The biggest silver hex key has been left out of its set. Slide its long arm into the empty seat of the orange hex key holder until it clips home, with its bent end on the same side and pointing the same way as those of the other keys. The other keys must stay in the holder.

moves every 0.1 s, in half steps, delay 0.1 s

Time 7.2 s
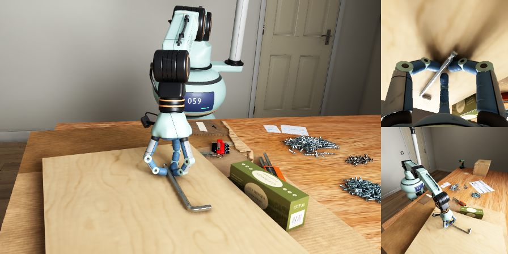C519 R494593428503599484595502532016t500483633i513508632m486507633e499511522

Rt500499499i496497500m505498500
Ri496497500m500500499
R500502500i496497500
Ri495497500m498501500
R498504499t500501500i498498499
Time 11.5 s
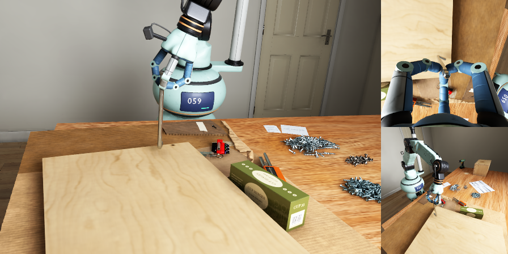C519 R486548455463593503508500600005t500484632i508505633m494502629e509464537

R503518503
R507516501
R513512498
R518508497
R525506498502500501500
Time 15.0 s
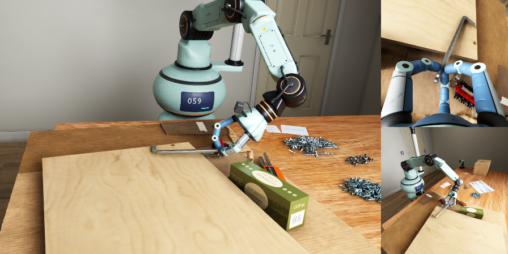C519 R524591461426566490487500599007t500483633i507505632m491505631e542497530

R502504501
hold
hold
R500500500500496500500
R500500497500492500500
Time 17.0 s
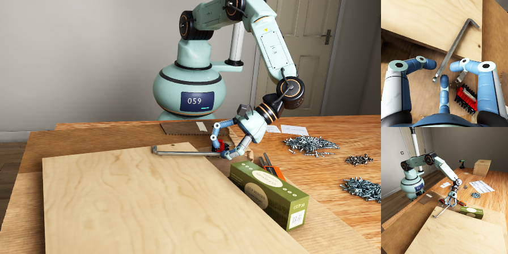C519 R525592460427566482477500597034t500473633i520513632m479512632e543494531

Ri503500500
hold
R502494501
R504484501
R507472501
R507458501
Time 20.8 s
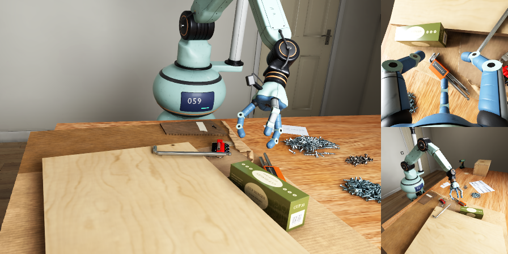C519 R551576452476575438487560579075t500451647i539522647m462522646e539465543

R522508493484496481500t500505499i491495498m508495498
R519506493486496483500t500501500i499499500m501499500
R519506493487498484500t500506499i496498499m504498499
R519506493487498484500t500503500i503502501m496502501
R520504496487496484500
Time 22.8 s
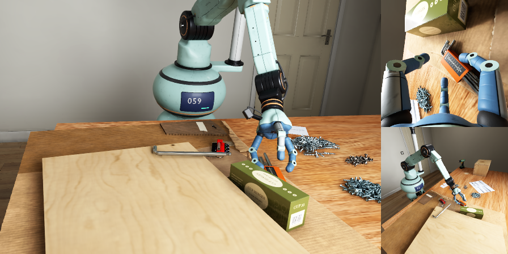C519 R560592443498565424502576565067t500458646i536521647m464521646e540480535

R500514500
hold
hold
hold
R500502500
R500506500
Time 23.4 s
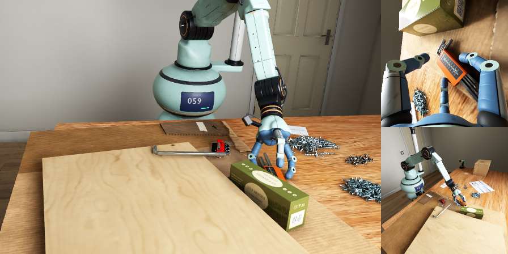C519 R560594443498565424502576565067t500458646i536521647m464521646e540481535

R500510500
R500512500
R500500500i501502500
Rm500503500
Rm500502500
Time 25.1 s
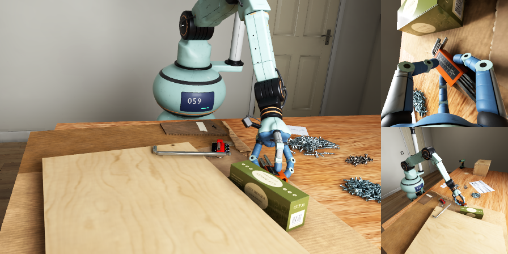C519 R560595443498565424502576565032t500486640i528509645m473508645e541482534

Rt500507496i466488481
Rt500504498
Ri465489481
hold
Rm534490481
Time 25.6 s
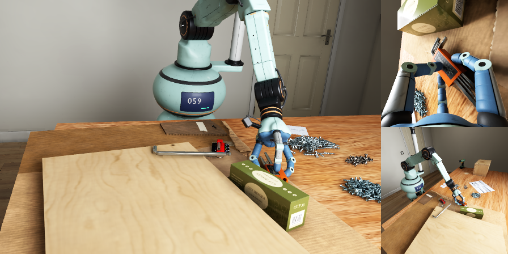C519 R560595443498565424502576564030t500487639i528508645m473507645e541482534

hold
R500498500i465490481m535491481
R500488506500502500500
R502474513500506500500
R504464522498516499500
R502462531498526499500t500504499
R501466538498538499500
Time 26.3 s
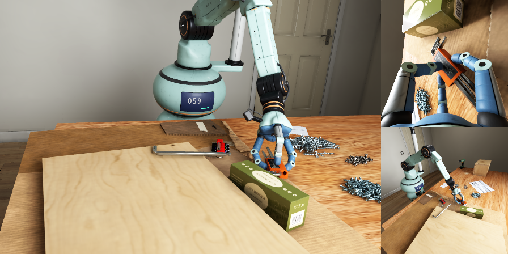C519 R560589446492564423508577563030t500488639i528508645m473507645e543476538

R499476541500550500500i464491481m536492481
R497484537503556500500
R495494533504558498500i464491480
R496500529503560497500m536492480
R496504526503562500500t500503498
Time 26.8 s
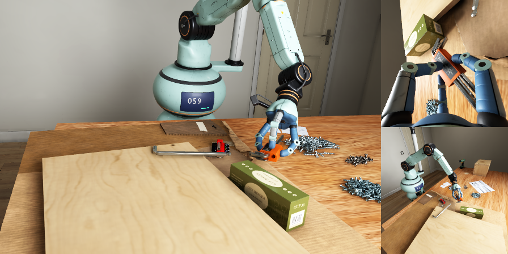C519 R558584456459565436538576553030t500488639i527509645m473507645e552478542

R496504523504562498500
R497504521503560497500
R496506520503558497500t500503499
R494510519504556498500m537492480
R490514512504550498500t500502500i463491480
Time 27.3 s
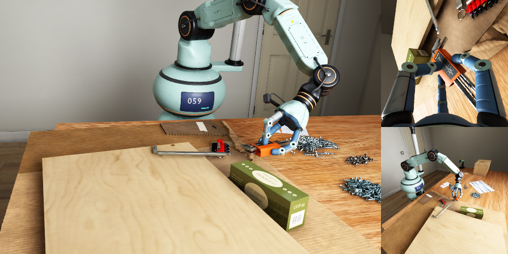C519 R556586463433567469562574526030t500488639i527509645m473507645e557495539

R485516505501542498500
R480518501501532498500
R480518499500524500500t500502499i463491479m537493479
R487510497500512500500
hold
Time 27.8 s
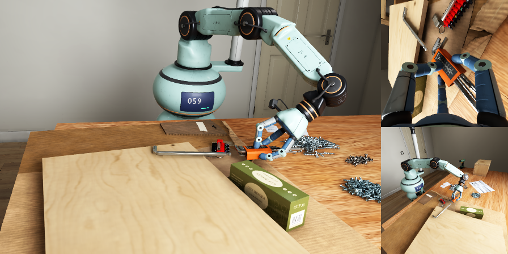C519 R552591464427568494568573505030t500488639i527509645m473507645e555511535

R500498500500500500500m538493479
Rt500501500
R500500500
hold
Ri462491479
R494500500500502503500
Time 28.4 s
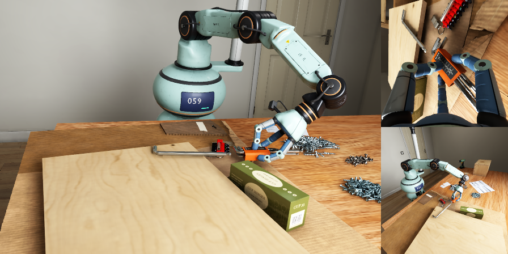C519 R552591464427568494568573505030t500487639i527509645m473507645e555511535

R486502501500502506500m538493478
R480502501499502507500i462491478
R477500499500500506500t500500501
R477498499500500503500
R479498500
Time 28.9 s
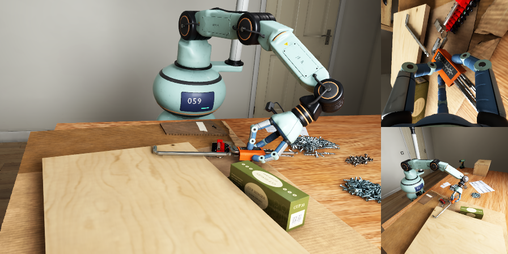C519 R547591464424565495564576505030t500487640i527509645m473507645e554511534

R480498499
R483496498
R483496498m539493478
R484496500501500498500
R484496500
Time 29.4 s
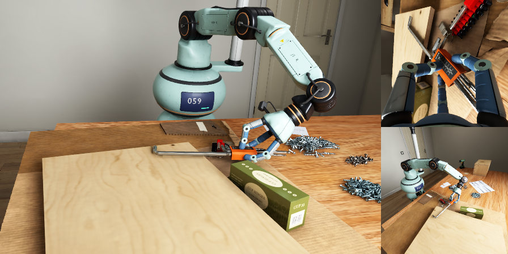C519 R541591464424565495565576504030t500487640i527509645m473507645e551507533

R486494498i462492478m538494478
R486494498
R486494498t500499500
R484496500500500497500i462492479
R484494500
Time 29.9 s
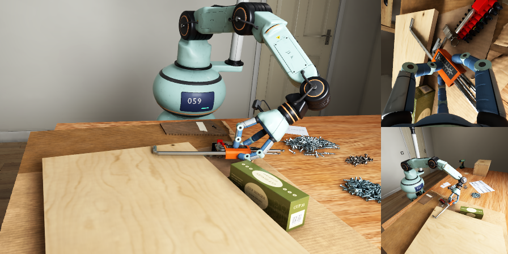C519 R537590464424565495565576505031t500487640i527509645m473508645e549503532

R484494500t500499501m538494479
R484496500
R486494498
R486494498
R487494500
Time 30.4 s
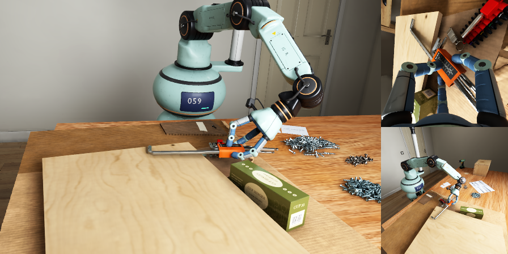C519 R533589463425566495566575505031t500486640i527509645m473507644e547500532

R489496501
hold
Rm538495479
hold
Ri462493479
R500498500
R500492497500502497500
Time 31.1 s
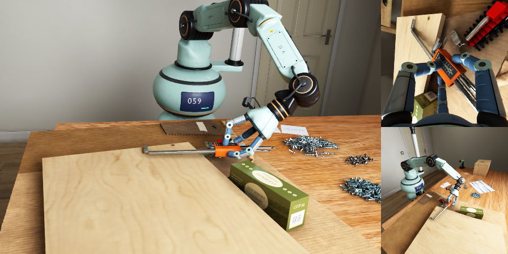C519 R531588463425566495566575505031t500486640i527509645m473508644e546499531

R499482492501502493500
R495466490502502486500
R491454492500502479500
R485440495501502472500
R480432496502502467500t500499501
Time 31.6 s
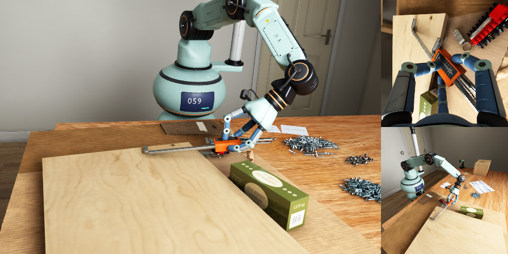C519 R530581461434575497575566504031t500486641i527509645m473508644e540487532

R474430493502504464500
R470434492503506463500
R464434493503506463500
R460438492502504464500
R455440491500504466500
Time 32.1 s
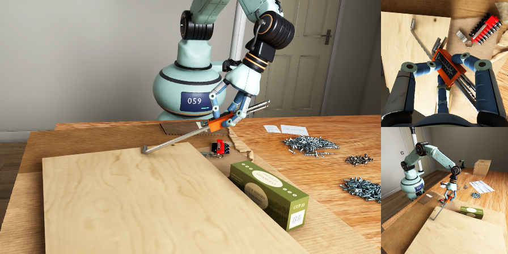C519 R523563459463593501593537502032t500485641i527509645m473507644e525468536

R453444491499506465500
R448446492499506465500
R444452494500504466500
R441456494500504466500m539495479
R437458496499506465500
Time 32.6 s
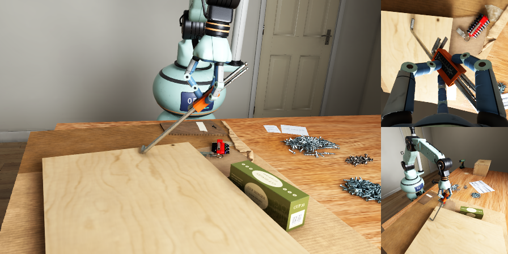C519 R509550457496600502600504497032t500485641i527509645m473507644e509461539

R436462498499506465500i462494479m538496479
R435466499497504466500
R433474501497504466500
R432482502497504463500
R431492504497502463500
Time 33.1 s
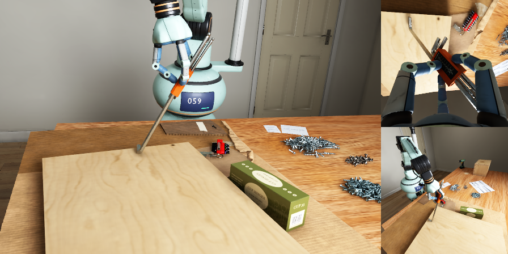C519 R493541456529596499596471493032t500485641i527509645m473508644e492463540

R429500505496502465500
R437510506496500468500m538496480
R444520507496500470500
R454526508495500475500
R461530509494500479500
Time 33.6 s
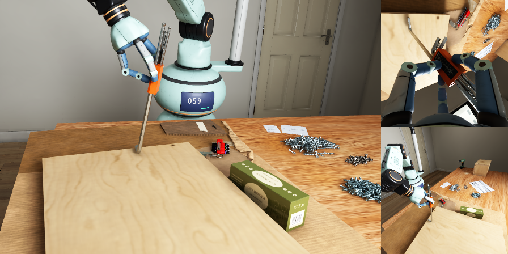C519 R476543458557582496582443493032t500485641i527509645m473507644e475474538

R468532509493502486500
R475530510492504493500
R482528508494506498500t500500499
R486528504497506500500
R487528500500508500500
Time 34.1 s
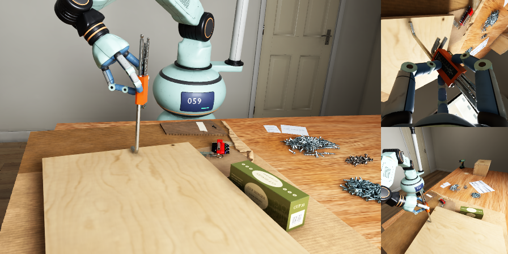C519 R469551460564576490576436495032t500485641i527509645m473507644e469477538

R486526498500508500500
R484526497500508500500t500500501
R484524497500508500500
R487520497500506500500
R491516498500504500500
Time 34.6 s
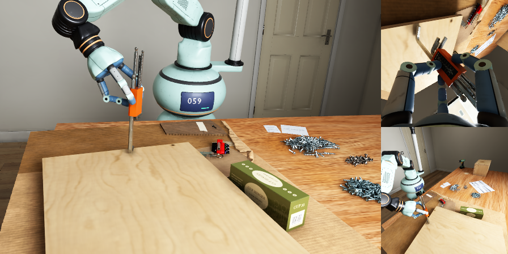C519 R465558459563576485576435489032t500485641i527509645m473507644e467481538

R496508499
hold
hold
R498504499502496501500
R495510496503488500500
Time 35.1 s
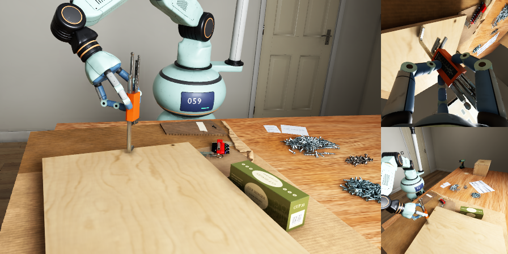C519 R464560458563576485576435489032t500485641i527509645m473507644e466483538

R495514493506486500500
R494518495506486500500
R496518499504490498500
R500518500
R500516500
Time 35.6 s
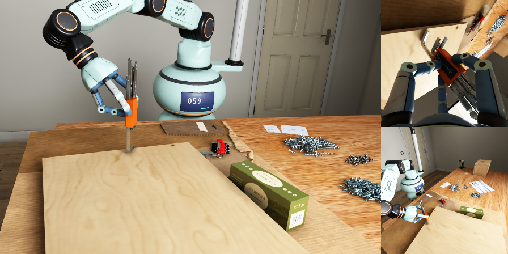C519 R463565458564576495576435494032t500485641i527509645m473507644e464496534

R498518499502500501500i462494480m538497480
R498522499
R500522500500500500500
R500520500
R500520500
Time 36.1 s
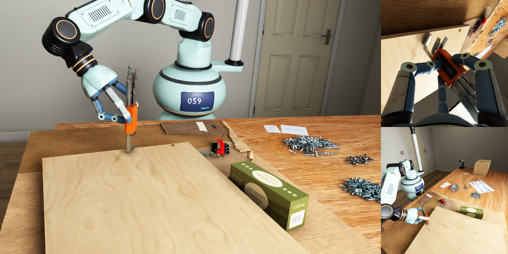C519 R463569458564576496576435494032t500485641i527509645m473508644e464500534

R500518500
R498514499
R500508497i462495480
R501504498
hold
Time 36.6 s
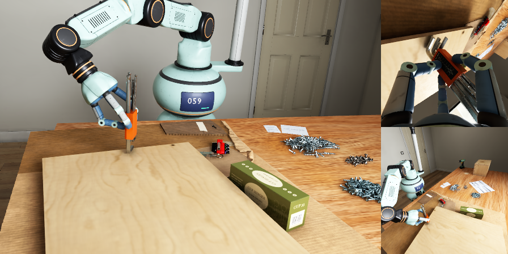C519 R463573457564576496576435494032t500485641i527509645m473508644e464502533

hold
hold
R498506499
R500508500
R500510500t500500499
R500512500
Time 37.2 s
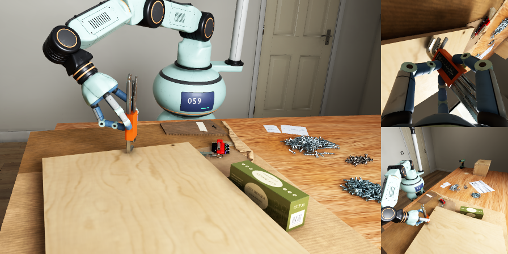C519 R463574457564576495576435494032t500485641i528510645m473508645e464503533

R498514499
R498512499t500509495i467487482m533488482
R500512500
R500514500
R501516498t500505498i466488482
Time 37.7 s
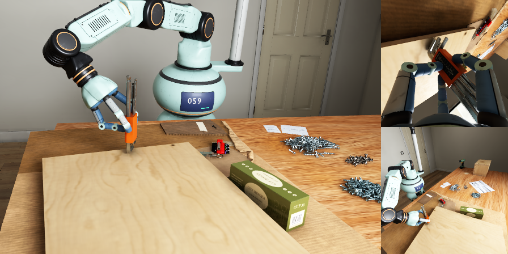C519 R463576458564576495576435494030t500488639i528509645m473508644e463504533

R501516498
R501516498
R500500500
Rt500504498i465488481
R501502498m534490482
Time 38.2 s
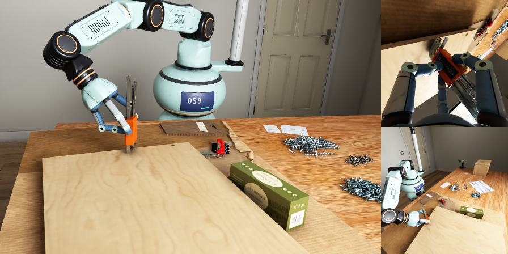C519 R463576457564576495576436494030t500487640i528508645m473507644e463505533

Ri465490482m534491482
Rt500506497
hold
R501500498
R503492500
R507482498500500503500
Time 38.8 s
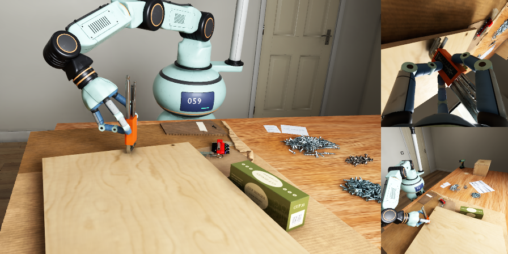C519 R463576457564576496576436494030t500487640i528508645m473507644e464504533

R520474496500498513500i465491482m534492482
R534474497502494523500t500506496
R551480499502492531500
R562486501502490541500
R575490504502486549500i465492482m535493482
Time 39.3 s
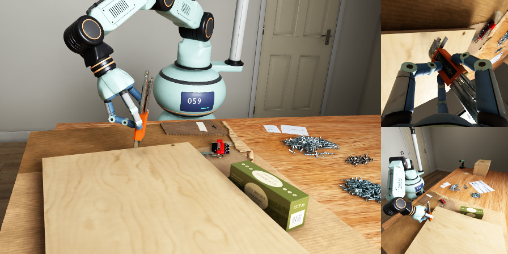C519 R473572457544590499590456498030t500487639i528508645m473506644e477484532

R583492508503484555500t500506497
R584496507503484555500
R587496504501484554500
R588500502501486551500i464492481m535493481
R594502502499488550500t500505498
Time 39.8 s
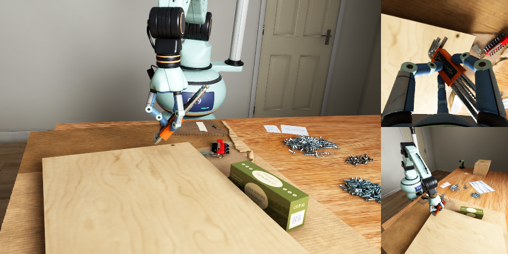C519 R495572459495600503599505512030t500487639i528508645m473507645e504469534

R601508502498492546500
R607510502496496541500
R608514503496498541500
R608516503494498540500t500504498
R608518503493496539500m536493481
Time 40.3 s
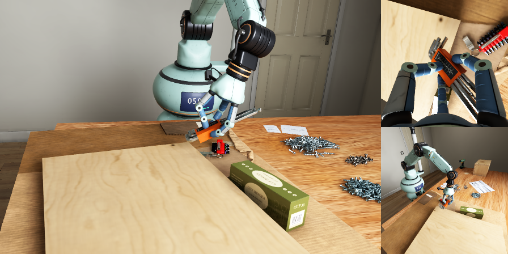C519 R523575459455589498588545516030t500488639i527509645m473507645e530476534

R602518504493494536500
R588516505491486532500
R570514502489478525500m536492480
R552512498490466518500t500503499
R539510494492456512500
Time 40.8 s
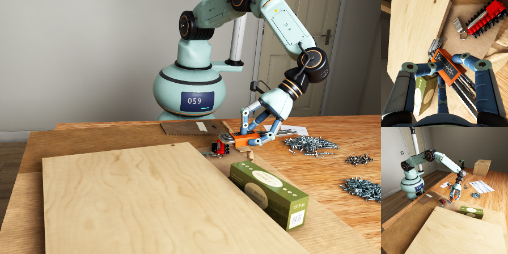C519 R544579459435573480569569524030t500488639i528509645m473508645e549487536

R528508492495448506500i463491480
R519508493495446503500
R518508494495444503500m537492480
R521508494496444505500
R519510493497444503500t500502499m537492479
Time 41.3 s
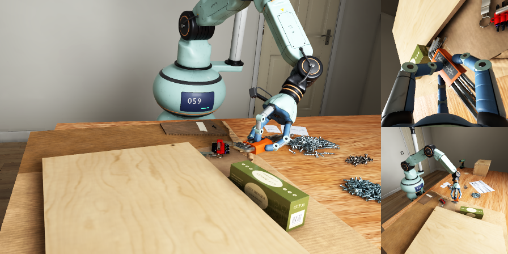C519 R552582456450567445545574550030t500488639i527509645m473508645e550477541

R518510492496444502500
R517508493495444503500
R518510494496446505500
R517512493500452503500
R513516490500458503500
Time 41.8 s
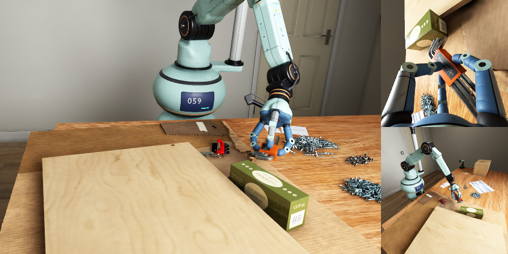C519 R558585454482564425513577563030t500488639i527509645m473507645e545472541

R510520482499468502500
R505524473500478500500t500501500m538492479
R502526467500488500500i463491479
R498526469
R497522473500498500500
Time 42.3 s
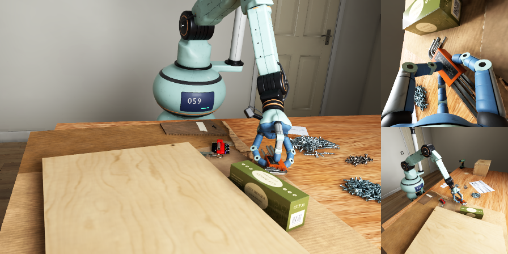C519 R561592447495564423500577564030t500488639i527509645m473507645e542479536

R497516482
R498508493m538493478
hold
hold
R500498500t500501500
R500502500
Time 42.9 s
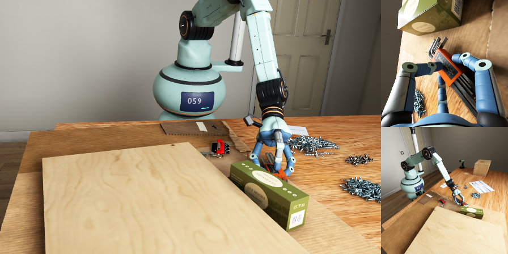C519 R560595444496564423500577564030t500488639i527509645m473508645e542482535

R500508500
R500510500
R499510502
R499508502t500501500m537494479
R500496500i462492479
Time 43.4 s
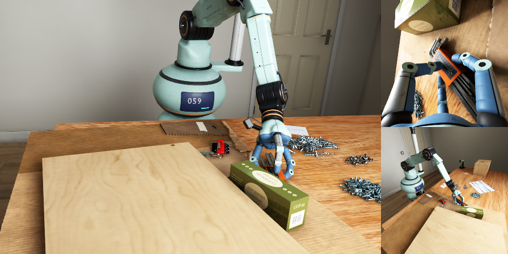C519 R560597444496563423500577563030t500487640i527508645m473507644e542484534

hold
Ri463492480
hold
Rt500501500
Rm538494479
R499500502i474492488m527494488
Rt500501500i493499498m507499498
Rt500499500i501501500m499501500
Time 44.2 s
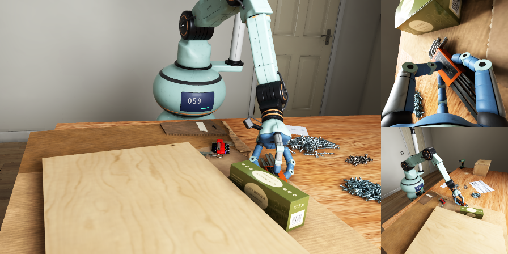C519 R560597444496564423500577564031t500487640i528509645m473507645e542484534

Rt500496500i503502500m497502500
Rt500489502i505504500m496504500
Rt500478505i512511501m488511501
Rt500478505i508510501m490513501
Rt500484504i505507501m493509501
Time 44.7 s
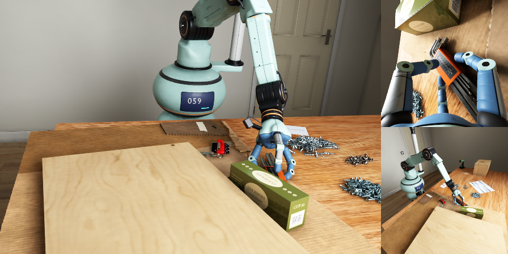C519 R560596444496563423500577564054t500471644i535514645m465512645e542483534

Rt500491502i503507501m495508501
R502506501i503507501m495509501
Ri503508502m495510502
Rt500499500i503509502m495511502
Rt500499500i503510501m494511502
